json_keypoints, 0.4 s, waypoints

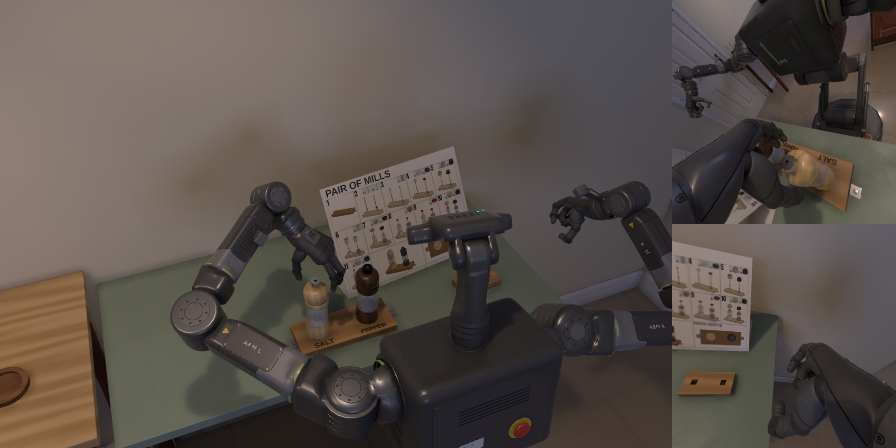R 371 -472 175, 12 38 -92, 95 -30 0, 29, tips 16 17 107, 16 77 107, 6 43 74, -10 40 66, -21 40 59. L 420 154 194, 0 1 -100, 66 75 1, 71, tips 15 -5 124, 23 -92 125, 6 -89 125, -10 -40 66, -21 -39 59. Base. Camera -531 452 1164, 73 -27 -63, -36 -93 -2
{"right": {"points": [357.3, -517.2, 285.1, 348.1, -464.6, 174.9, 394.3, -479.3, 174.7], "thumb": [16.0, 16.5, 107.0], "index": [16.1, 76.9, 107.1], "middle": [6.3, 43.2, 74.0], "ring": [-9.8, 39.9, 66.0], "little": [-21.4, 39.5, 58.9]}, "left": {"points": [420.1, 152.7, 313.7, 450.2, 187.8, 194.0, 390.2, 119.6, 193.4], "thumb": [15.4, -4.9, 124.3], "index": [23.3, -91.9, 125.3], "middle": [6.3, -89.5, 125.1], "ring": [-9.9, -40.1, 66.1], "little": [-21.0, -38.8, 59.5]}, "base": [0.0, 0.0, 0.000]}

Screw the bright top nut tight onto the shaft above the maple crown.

{"right": {"points": [356.5, -516.6, 285.3, 347.5, -464.1, 175.0, 393.7, -478.8, 174.9], "thumb": [15.9, 16.1, 106.8], "index": [16.1, 77.0, 107.1], "middle": [6.3, 43.4, 73.3], "ring": [-9.8, 40.0, 65.6], "little": [-21.2, 39.5, 58.7]}, "left": {"points": [419.2, 153.5, 314.0, 414.9, 181.8, 194.1, 422.8, 126.1, 193.9], "thumb": [15.3, -22.8, 124.4], "index": [23.6, -72.5, 125.3], "middle": [6.3, -70.1, 125.1], "ring": [-10.1, -40.5, 65.2], "little": [-21.2, -39.5, 59.0]}, "base": [0.0, 0.1, 0.000]}
